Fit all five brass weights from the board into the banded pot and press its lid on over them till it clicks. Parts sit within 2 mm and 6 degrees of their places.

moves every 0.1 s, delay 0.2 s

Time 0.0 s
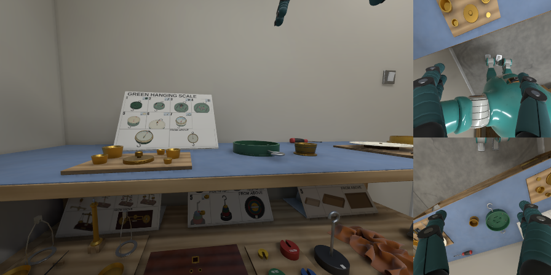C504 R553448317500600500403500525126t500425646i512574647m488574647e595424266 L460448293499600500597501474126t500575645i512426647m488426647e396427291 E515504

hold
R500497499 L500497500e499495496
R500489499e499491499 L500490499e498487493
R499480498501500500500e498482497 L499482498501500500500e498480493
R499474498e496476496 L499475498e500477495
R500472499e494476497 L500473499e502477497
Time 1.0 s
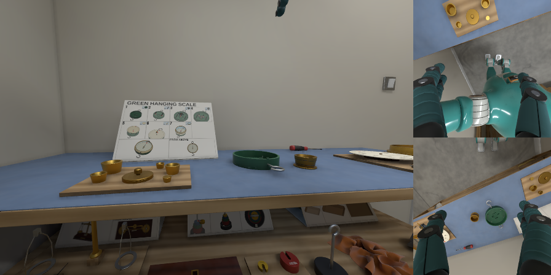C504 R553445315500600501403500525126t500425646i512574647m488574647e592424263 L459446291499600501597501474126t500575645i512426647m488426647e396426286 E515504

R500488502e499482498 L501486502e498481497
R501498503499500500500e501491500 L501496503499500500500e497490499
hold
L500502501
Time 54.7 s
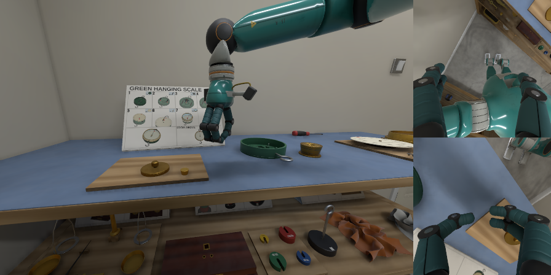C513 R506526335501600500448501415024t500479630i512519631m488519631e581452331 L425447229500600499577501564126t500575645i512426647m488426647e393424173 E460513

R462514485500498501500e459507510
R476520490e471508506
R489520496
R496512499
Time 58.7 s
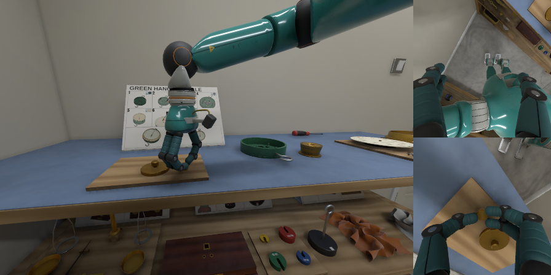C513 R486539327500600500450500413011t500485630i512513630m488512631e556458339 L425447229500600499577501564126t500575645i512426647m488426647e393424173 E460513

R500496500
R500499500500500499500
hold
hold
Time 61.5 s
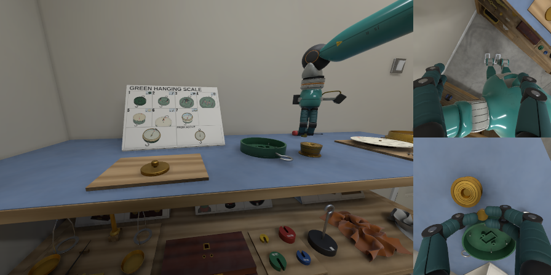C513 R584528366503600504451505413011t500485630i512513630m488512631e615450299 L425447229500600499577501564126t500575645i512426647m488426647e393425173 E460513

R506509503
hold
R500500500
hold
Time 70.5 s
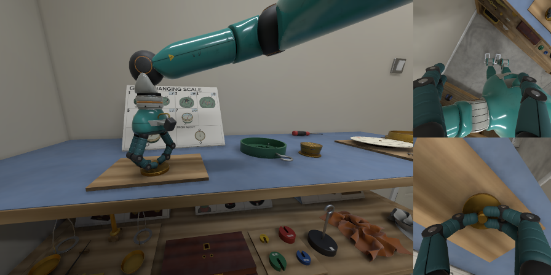C513 R466542332499600499443499418008t500485629i512510630m488510630e538462340 L425447229500600499577501564126t500575645i512426647m488426647e393425173 E460513

R499489500
R499487499
R500488499t500507496m500493496
R500492500t500508496i500494497m500492496
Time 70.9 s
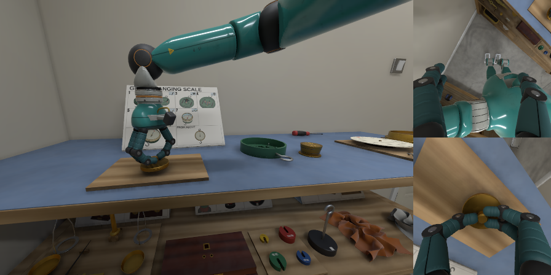C513 R466538332499600500443499418008t500485629i512510630m488510630e538461339 L425447229500600499577501564126t500575645i512426647m488426647e393425173 E460513

R500496500t500509495m500491495
hold
Rt500510495i500493497m500491495
hold
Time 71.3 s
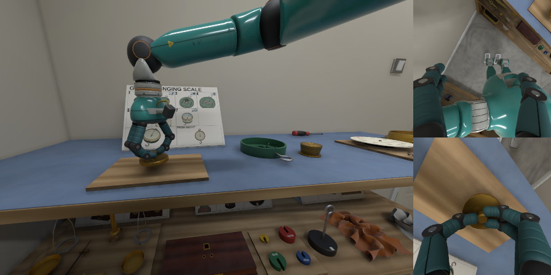C513 R466535332499600499443499418007t500486629i512509630m488510630e538459339 L425447229500600499577501564126t500575645i512426647m488426647e393425173 E460513

R501498500
R503489501
R507480502e509488499
R521480507e523486499
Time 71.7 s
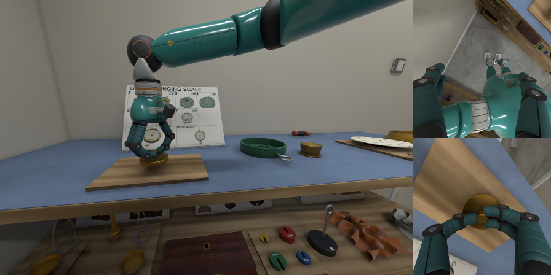C513 R466534332500600499443499418007t500486629i512509630m488510630e539459339 L425447229500600499577501564126t500575645i512426647m488426647e393425173 E460513

R537485511e538489499
R547490515
R551496516
R551498516
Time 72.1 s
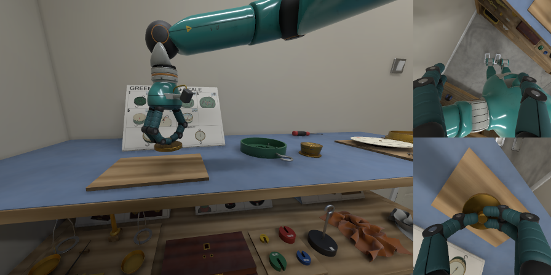C513 R478527336499600500443499418007t500486629i512509630m488510630e548454339 L425447229500600499577501564126t500575645i512426647m488426647e393425173 E460513

R551499516
R552500516
R552499516500500500500
R551499516
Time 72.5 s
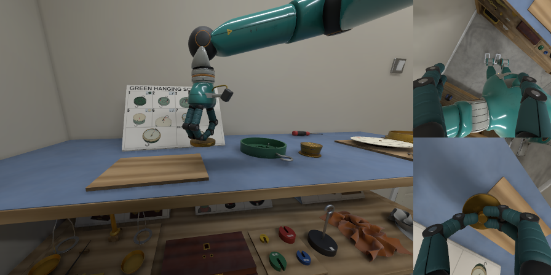C513 R500526343499600500443499418007t500486629i512509630m488510630e570453335 L425447229500600499577501564126t500575645i512426647m488426647e393425173 E460513

R551499516
R551500516
R551500516
R551499516
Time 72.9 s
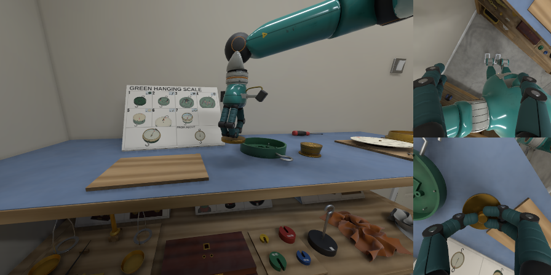C513 R522526350498600500444499417007t500486629i512509630m488510630e589452327 L425447229500600499577501564126t500575645i512426647m488426647e393425173 E460513

R552499516
R551500516500500500500
R552500516e520498478
R551500515e518501480
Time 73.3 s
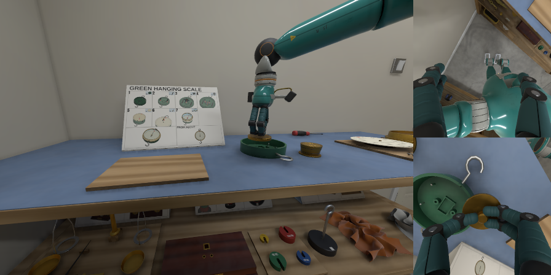C513 R544526357498600500444499417007t500486629i512509630m488510630e602451316 L425447229500600499577501564126t500575645i512426647m488426647e393425173 E460513

R551499516
R552500516
R550501515
R548502514
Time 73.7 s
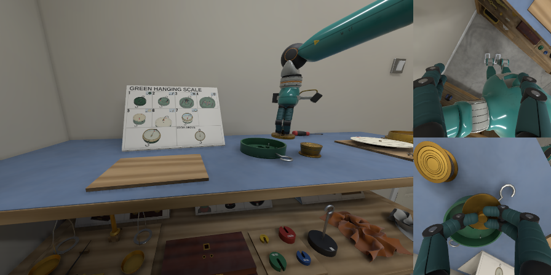C513 R566526364498600499444498417007t500486629i512509630m488510630e610450307 L425447229500600499577501564126t500575645i512426647m488426647e393425173 E460513

R542502512
R532505510
R521507507e501504500
R510505503
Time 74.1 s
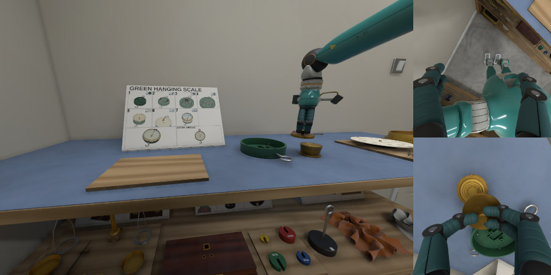C513 R586528370498600500443498418007t500486629i512509630m488510630e613450303 L425447229500600499577501564126t500575645i512426647m488426647e393425173 E460513

hold
hold
hold
R503503498
R507506495
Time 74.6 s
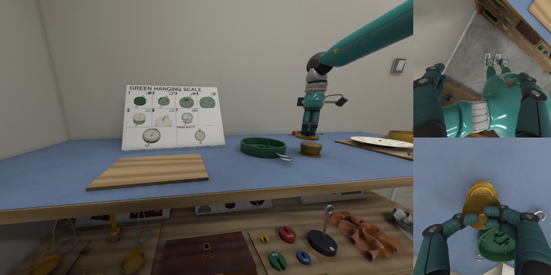C513 R590529371498600500443499418007t500486629i512509630m488510630e613450303 L425447229500600499577501564126t500575645i512426647m488426647e393425173 E460513

R508508493
R506509495
R503509497
R501509499
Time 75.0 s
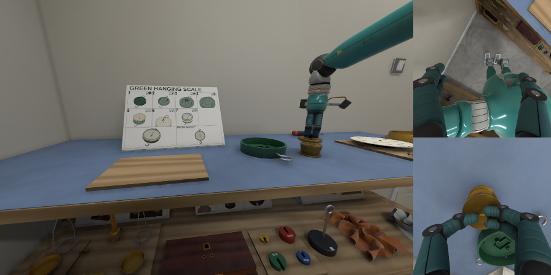C513 R592532370498600500443499418007t500486629i512509630m488510630e614450302 L425447229500600499577501564126t500575645i512426647m488426647e393425173 E460513

R500507500
R500505500
hold
R500501500
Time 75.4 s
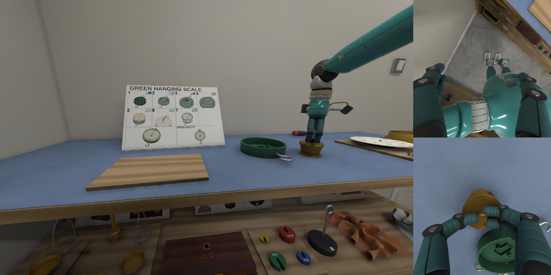C513 R593535369498600500443499418007t500486629i512509630m488510630e613450302 L425447229500600499577501564126t500575645i512426647m488426647e393425173 E460513

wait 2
R500503500
R500506500
R500507500
R500509500
